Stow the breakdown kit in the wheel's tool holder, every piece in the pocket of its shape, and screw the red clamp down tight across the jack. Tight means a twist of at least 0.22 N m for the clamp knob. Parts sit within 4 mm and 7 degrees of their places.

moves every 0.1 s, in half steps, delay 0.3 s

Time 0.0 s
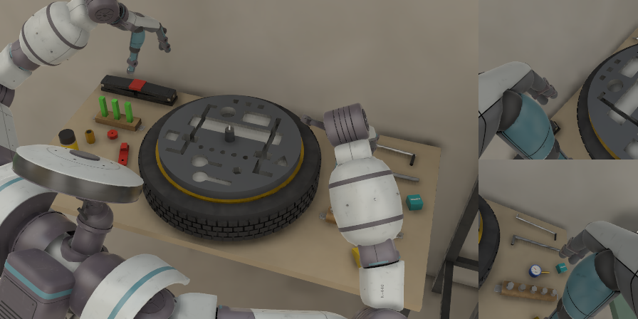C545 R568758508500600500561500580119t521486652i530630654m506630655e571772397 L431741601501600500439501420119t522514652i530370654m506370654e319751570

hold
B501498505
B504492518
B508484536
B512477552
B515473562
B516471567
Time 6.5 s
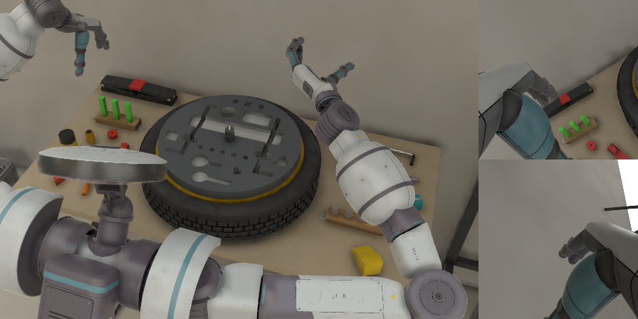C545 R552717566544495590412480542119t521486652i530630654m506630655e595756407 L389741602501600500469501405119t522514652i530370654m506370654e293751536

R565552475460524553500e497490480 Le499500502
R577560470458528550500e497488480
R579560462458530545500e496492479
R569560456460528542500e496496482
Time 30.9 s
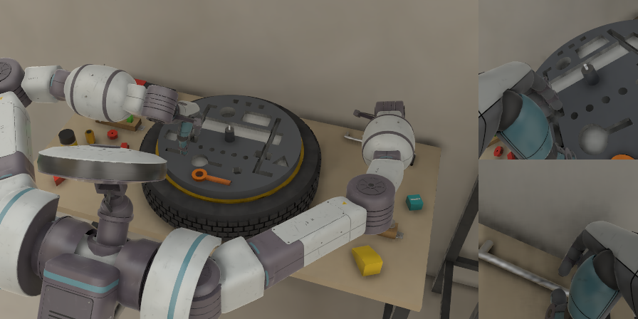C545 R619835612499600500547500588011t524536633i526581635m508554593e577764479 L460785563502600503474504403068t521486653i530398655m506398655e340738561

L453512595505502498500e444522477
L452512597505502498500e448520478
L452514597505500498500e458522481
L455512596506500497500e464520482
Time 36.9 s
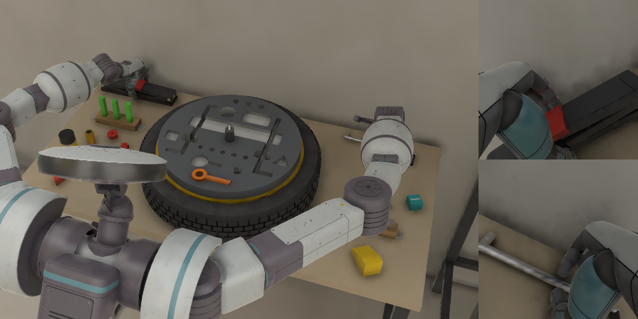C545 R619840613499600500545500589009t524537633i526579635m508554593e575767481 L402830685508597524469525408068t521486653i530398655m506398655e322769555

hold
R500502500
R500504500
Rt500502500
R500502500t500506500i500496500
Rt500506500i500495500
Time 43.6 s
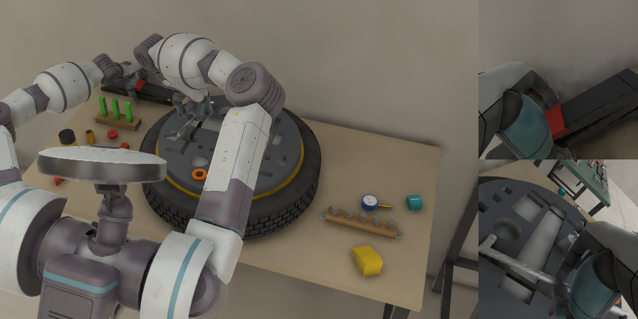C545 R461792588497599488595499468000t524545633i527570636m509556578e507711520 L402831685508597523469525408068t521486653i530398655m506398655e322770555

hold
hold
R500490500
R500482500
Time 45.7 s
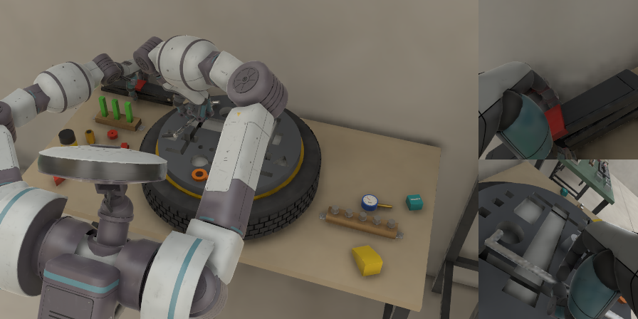C545 R461793589498600495594500467000t526544634i527570635m509556578e508710519 L402830685508597523469525408068t521486653i530398655m506398655e322770555

R500508500
R500508500
R500508500
R500510500
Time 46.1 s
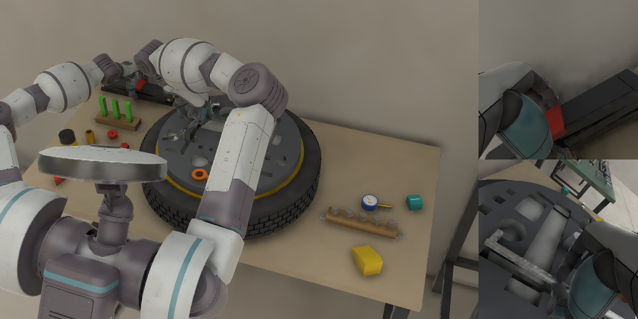C545 R461795590498600495594500467000t526544634i527570635m509556578e508712520 L402830685508597523469525408068t521486653i530398655m506398655e322770555

R500510500
R501510498
R501510498
R500508500500502500500e496498500
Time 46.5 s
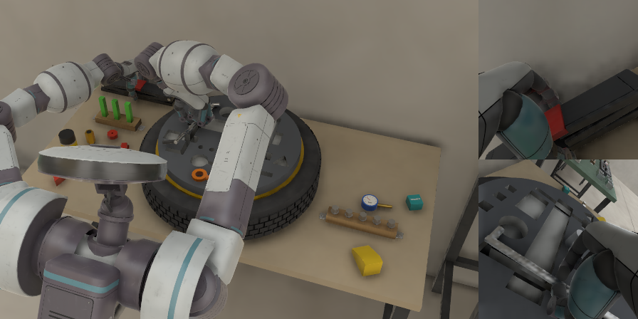C545 R461797590499600496594500467000t526544634i527570635m509556578e508713520 L402830685508597523469525408068t521486653i530398655m506398655e322770555

R498506499
hold
hold
hold
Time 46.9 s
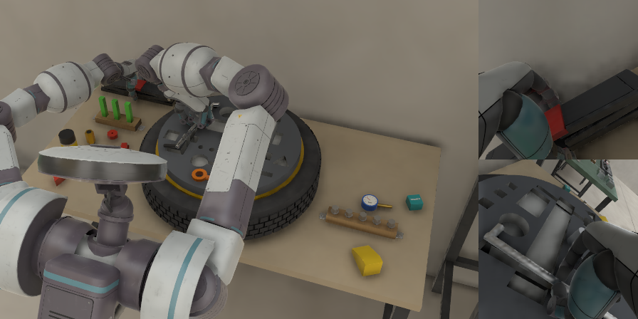C545 R462799589499600496594500467000t526545633i527570635m509556578e508714521 L402830685508597523469525408068t521486653i530398655m506398655e322770555

R499494502
R499488502
R500484500t501517491
R501484498
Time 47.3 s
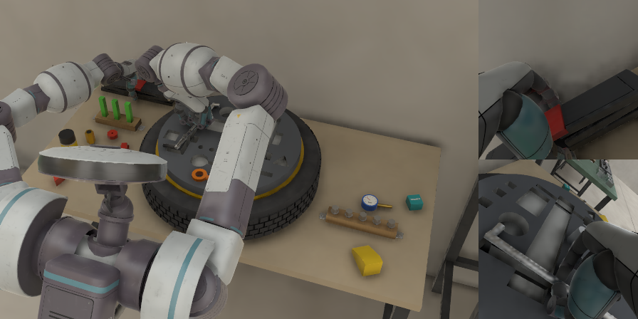C545 R462800589498600496594500466000t526545633i527570635m509556578e508713520 L402830685508597523469525408068t521486653i530398655m506398655e322770555

R501488498
hold
hold
hold
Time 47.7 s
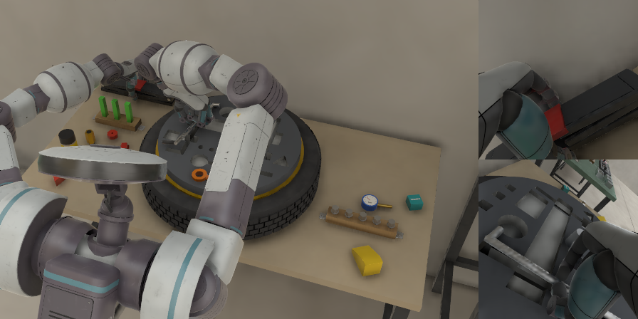C545 R461797589499600496594500466000t526545633i527570635m509556578e508712520 L402830685508597523469525408068t521486653i530398655m506398655e322770555

R500496500
R500490500
R500488500
R500486500
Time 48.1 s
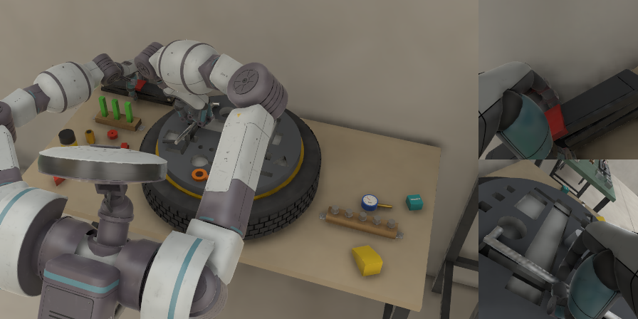C545 R462797589499600496594500466000t526545633i527570635m509556578e508712520 L402830685508597523469525408068t521486653i530398655m506398655e322770555

R500488500500498500500
R500490500500494500500
R500494500497492501500
R502496501495488502500
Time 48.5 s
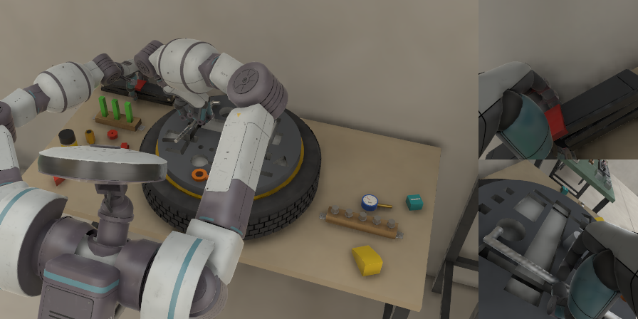C545 R462795589499600496594500466000t526545633i527570635m509556578e508711520 L402830685508597523469525408068t521486653i530398655m506398655e322770555

R502500501495488502500
R501502498496488502500
R501504498496492502500
R500506500
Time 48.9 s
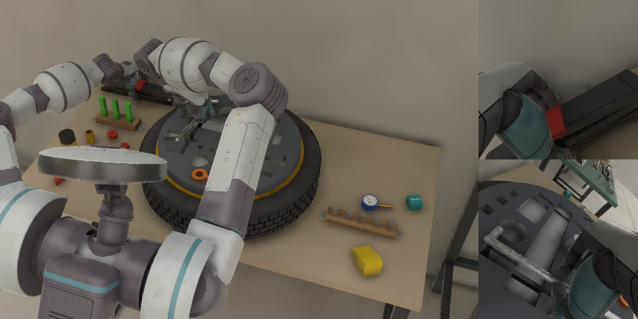C545 R462794589498600494596500472000t526545633i527570635m509556578e509711519 L402830685508597523469525408068t521486653i530398655m506398655e322770555

R500510500
R500510500
R500508500
R500508500
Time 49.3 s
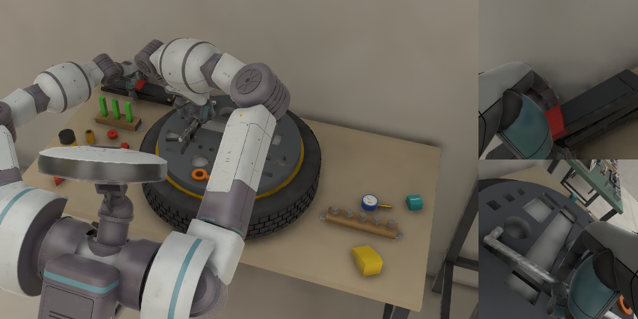C545 R462795589498600491597500478000t526545633i527570635m509556578e509712519 L402830685508597523469525408068t521486653i530398655m506398655e322770555

R498508499
R498510499
R500510500e495498502
R501510498
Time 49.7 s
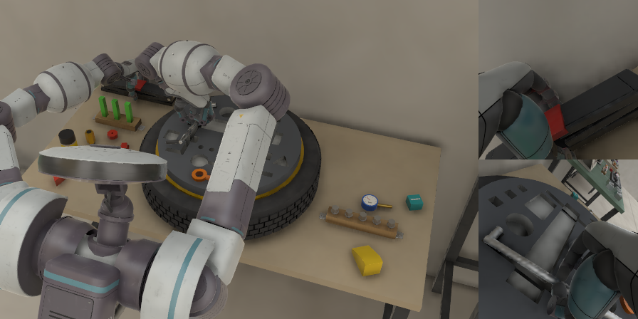C545 R462797589498600491597500478000t526545633i527570635m509556578e510713520 L402830685508597523469525408068t521486653i530398655m506398655e322770555

R500504500
hold
hold
hold
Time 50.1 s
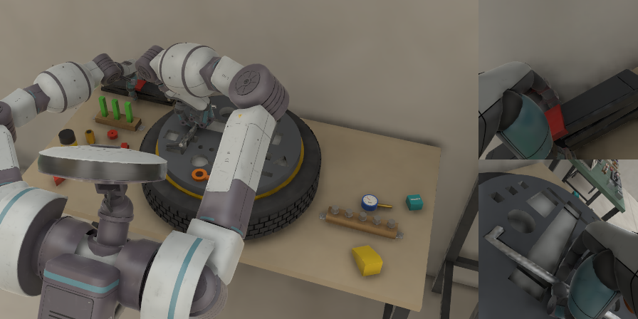C545 R462799589498600491597500478000t526545633i527570635m509556578e509713520 L402830685508597523469525408068t521486653i530398655m506398655e322770555

R500500500t500509495i502491495
Rt499500500i500499500
Rt500499500i500501500
hold
Rt501499499i500501499
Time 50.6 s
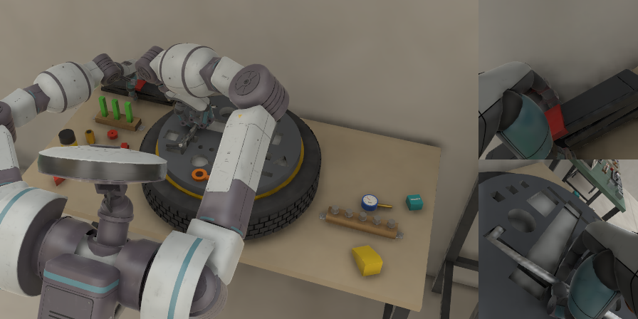C545 R462800589498600491597500478000t526545633i527570635m509556578e509713520 L402830685508597523469525408068t521486653i530398655m506398655e322770555

Rt500498500i500503500m500499502
Rt499495500i499506500m500499507
Rt499493500i499508500
Rt498495500m500500507
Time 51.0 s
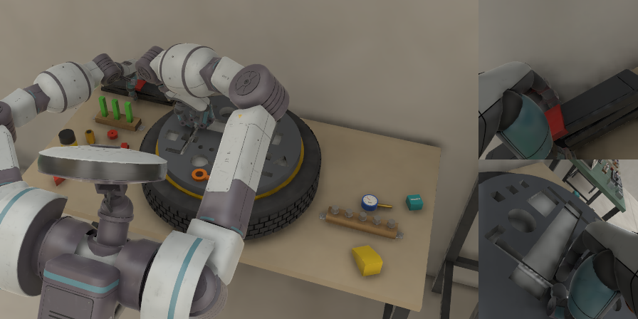C545 R462800589498600491597500478000t526544634i527571635m509556578e509713520 L402830685508597523469525408068t521486653i530398655m506398655e322770555

Rm500500507
Rm500500507
Rm500499505
R500490500
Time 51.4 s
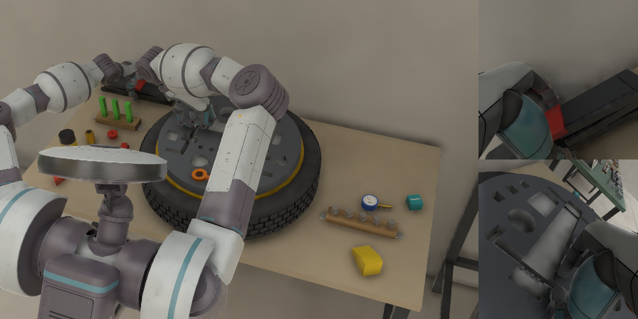C545 R462800589498600491597500478009t525537633i526579635m509555585e509713520 L402830685508597523469525408068t521486653i530398655m506398655e322770555

R500472500m500500501
R511452497
R529440489
R547436485
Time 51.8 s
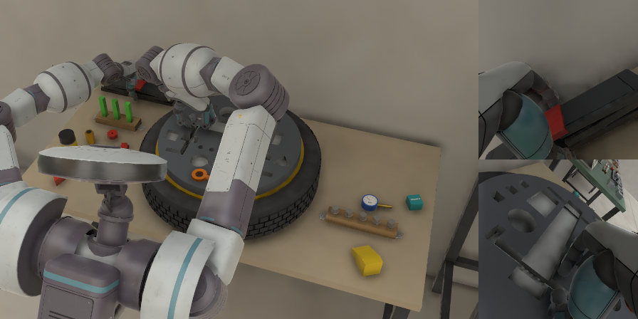C545 R462799589498600491597500478010t524536634i526580635m509554592e509713520 L402830685508597523469525408068t521486653i530398655m506398655e322770555

R557440484e541462464
R552448486
R539460488
R526474491
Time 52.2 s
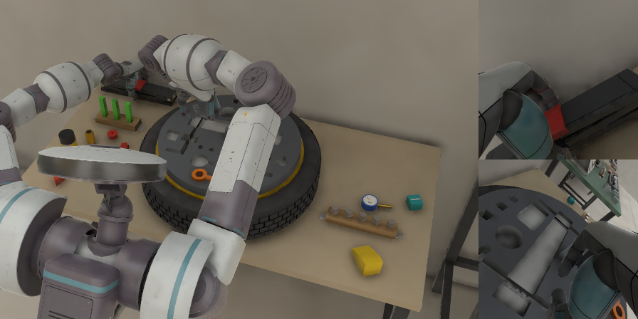C545 R467788588498600491597500478010t524536634i526580635m509554593e514708516 L402830685508597523469525408068t521486653i530398655m506398655e322770555

hold
hold
hold
hold
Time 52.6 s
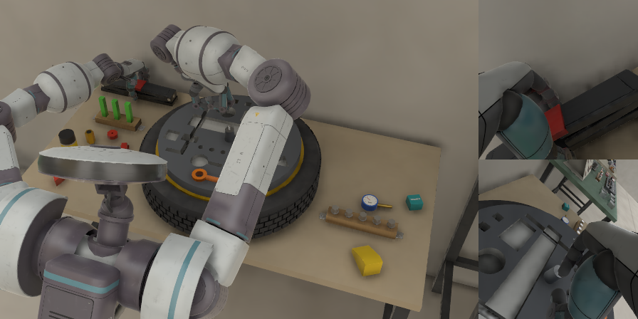C545 R476779585497600491597501478010t524537634i526580635m509554593e520702510 L402830685508597524469525408068t521486653i530398655m506398655e322770555

hold
Rt500497505i499505507m500500505
Rt500484515i499521517m499504524
Rt500466520i500538519m497530551
Rt501457513i503538511m497558553
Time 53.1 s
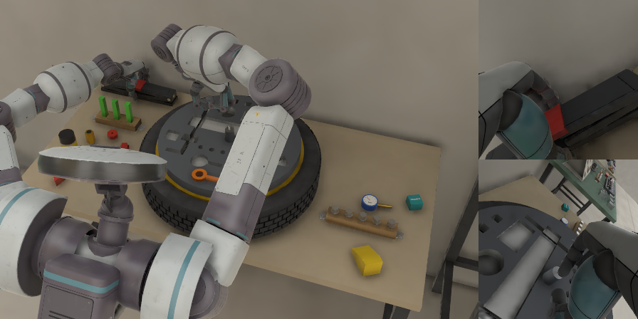C545 R476779585498600491597500478010t524537634i526580635m509554593e520702510 L402830685508597523469525408068t521486653i530398655m506398655e322770555

Rt499467504i505528501m498569535
Rt497482498
Rt497493498m501524501
hold
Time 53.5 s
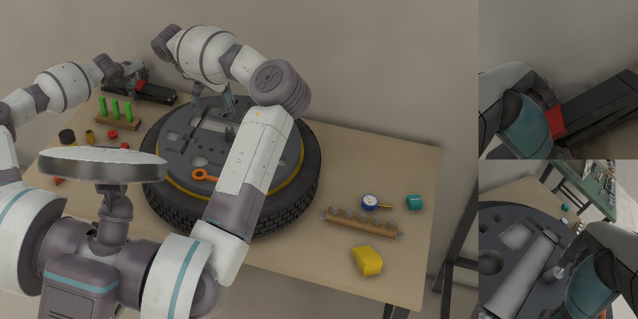C545 R476779585498600491597500478073t524505654i526617656m506580643e520702510 L402830685508597523469525408068t521486653i530398655m506398655e322770555

R504498500500498500500t499503501i500499501m500498500
R523494492500492500500t500507501i500495500m500493499
R547490485502482501500t500510501i500492500m500489500
R573490477503472502500t500511500i500491500m500489500e574482447
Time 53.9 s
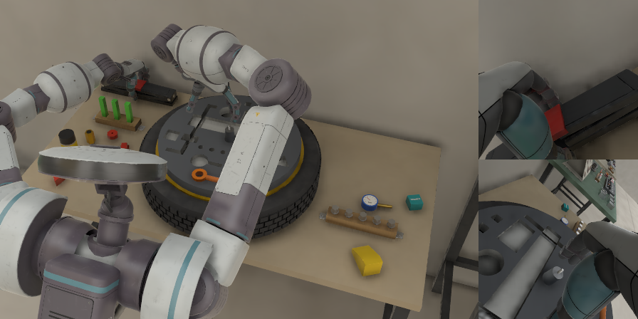C545 R476779585498600491597500478119t522486652i529627654m506629655e520702510 L402830685508597523469525408068t521486653i530398655m506398655e322770555

R592494472503466502500t500510500i501491500m500489500e588484435
R599500467503464502500t500511500i501490500m500489500e598492425
R601508468502464504500t500511500i500489500m500489500e600502421
R598514468502464504500t500511500i500489500m500489500e601516419
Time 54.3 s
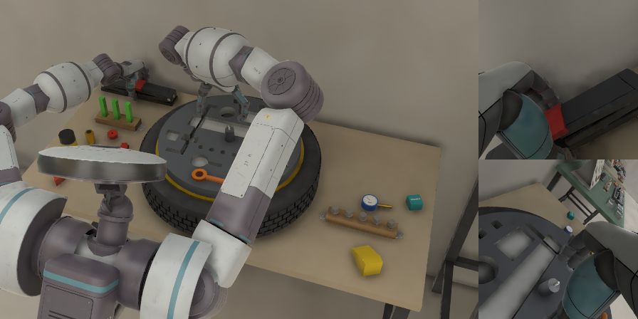C545 R485777582498600492599501490102t522497653i529619655m506619654e529700504 L402831685508597523469525408068t521486653i530398655m506398655e322770555

R597516470503464502500t500505500i500495500m500495500e608546423
R598522468502464501500t500504500i500495500m500495500e610562420
R600524469503462502500t500503500i500497500m500498500e608578414
R597524470503462502500t500506500i500495500m500497500e604590410
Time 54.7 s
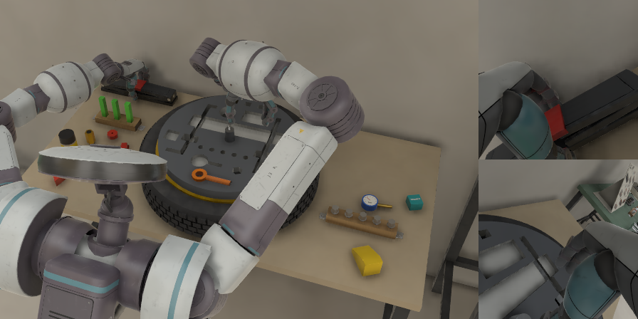C545 R506778576498600493599503516075t522510653i530606655m506605654e550700488 L402830685508597523469525408068t521486653i530398655m506398655e322770555

R598524468503464502500t499500500i500499500m500499500e591586404
R598524468503464502500t500502500i500498500m500499500e581586399
R598524468503464502500t500499500i500501500m500501500e571586395
R598524468502464501500e557566392
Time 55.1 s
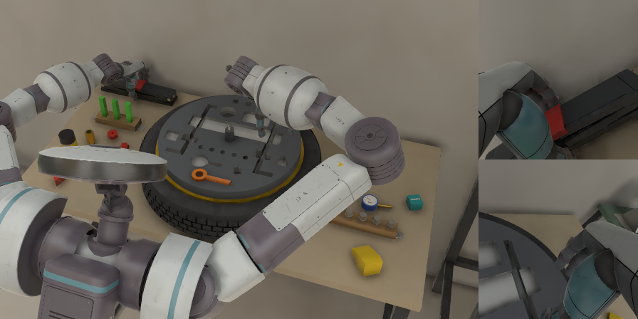C545 R526783570499600495590503543065t522515653i530601655m506601654e573716470 L402830685508597523469525408068t521486653i530398655m506398655e322770555

R598524468502464501500e544550389
R596526469503462502500e536550392
R597524470503462502500e529548397
R598524468504464500500e520542403
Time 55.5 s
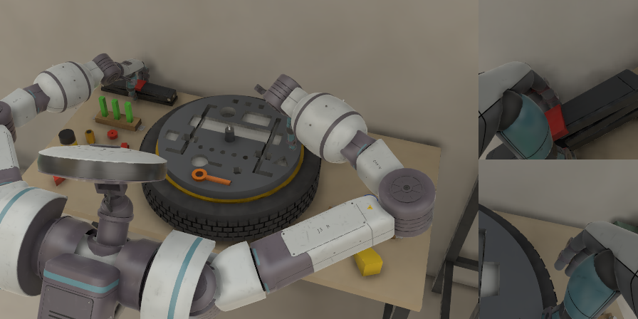C545 R547788563500600496576503565064t521515653i530600655m506601654e587732448 L402830685508597524469525408068t521486653i530398655m506398655e322769555

R598524468504464500500m500499500
R597524470503464502500
R597524470502462501500
R597528470503462499500
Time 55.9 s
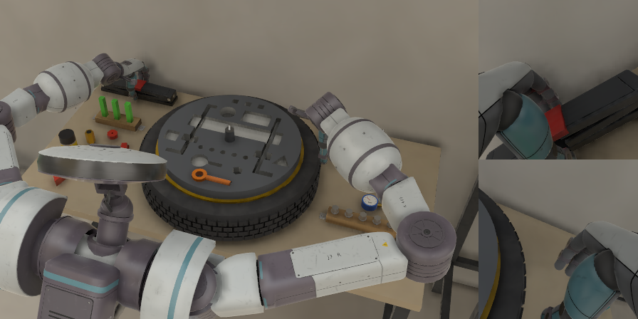C545 R567793557500600498555502583065t521515653i530601655m506601654e594742427 L402830685508597524469525408068t521486653i530398655m506398655e322769555

R592534472503464499500
R566558480503474499500e501520466
R538586489502486501500e502516485
R515600494500494500500e501516494
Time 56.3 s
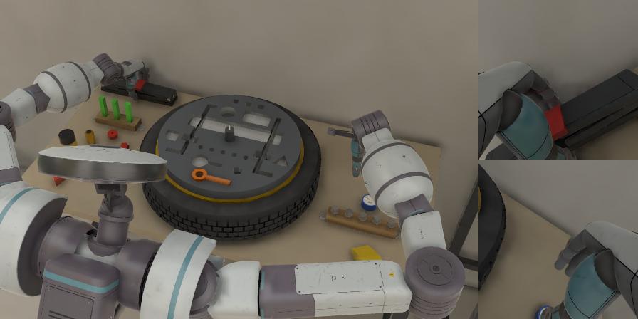C545 R588798551501600499531500595064t521515653i530601655m506600654e595750412 L402830685508597523469525408068t521486653i530398655m506398655e322770555

R504598498e501516498
R499576502
R498554499
R498530499
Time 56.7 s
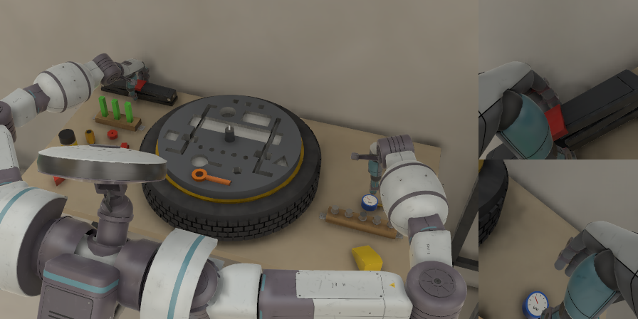C545 R598814548500600500518500598064t521515653i530601655m506600654e595754407 L402831685508597523469525408068t521486653i530398655m506398655e322770555

hold
hold
R500498500
hold
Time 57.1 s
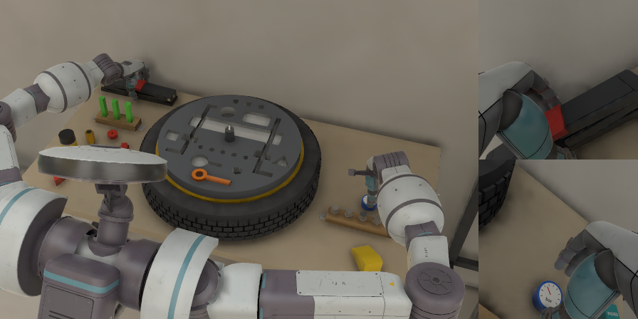C545 R598826548501600500518500598064t521515653i530601655m506600654e595756408 L402830685508597523469525408068t521486653i530398655m506398655e322770555

R501504498
R499508497
R499510497502500501500
R499510497
R499510497
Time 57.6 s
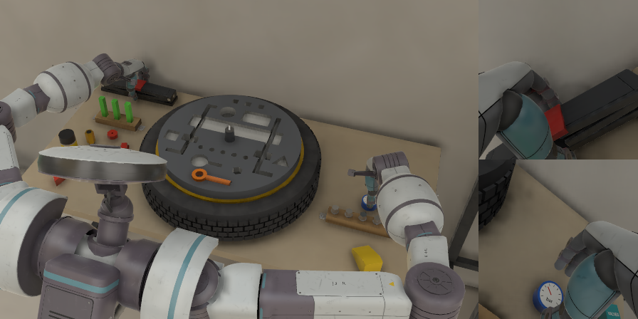C545 R598826548501600500518499598064t521515653i530601655m506600654e595756408 L402830685508597523469525408068t521486653i530398655m506398655e322770555

R500510500
R500510500
R500512500
R500512500
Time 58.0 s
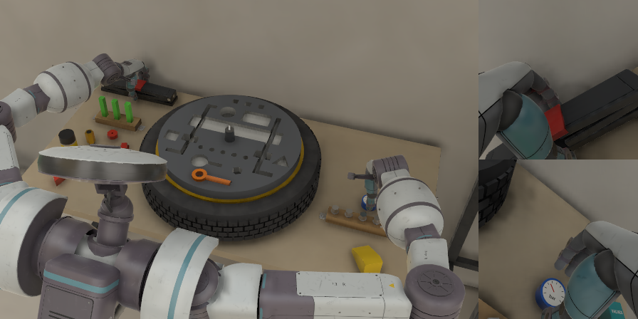C545 R598829547500600501518499598064t521515653i530601655m506600654e595757407 L402830685508597523469525408068t521486653i530398655m506398655e322770555

R500510500
R500510500
R500510500
hold
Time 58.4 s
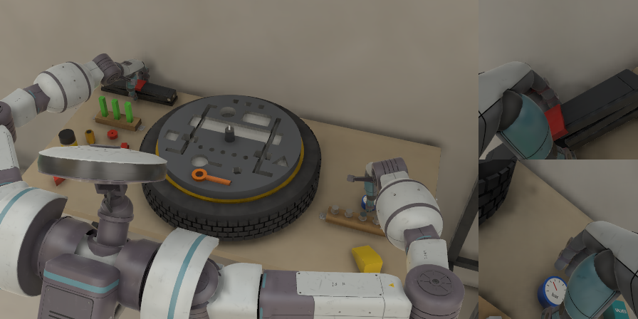C545 R598831547500600501518499598064t521515653i530601655m506600654e595757408 L402830685508597523469525408068t521486653i530398655m506398655e322770555

hold
hold
Rt500504500i500496500m500497500
Rt500505500i500495500m500495500
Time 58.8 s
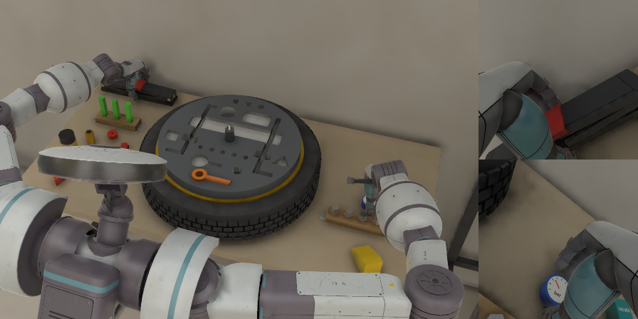C545 R598833547500600501518499598064t521515653i530601655m506600654e595757408 L402830685508597523469525408068t521486653i530398655m506398655e322770555

Rt500505500i500495500m500495500
Rt500504500i500495500m500495500
Rt500504500i500495500m500495500
Rt500504500i500495500m500495500
Rt500504500i500495500m500495500
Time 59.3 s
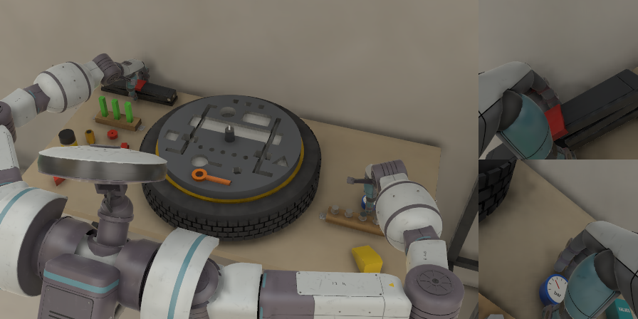C545 R598833547500600501518499598056t522519653i530596655m506596654e595757408 L402830685508597523469525408068t521486653i530398655m506398655e322770555

Rt500504500i500495500m500495500
Rt500504500i500495500m500495500
Rt499500500i500499500m500499500
Rt500512498i500493499m500497499
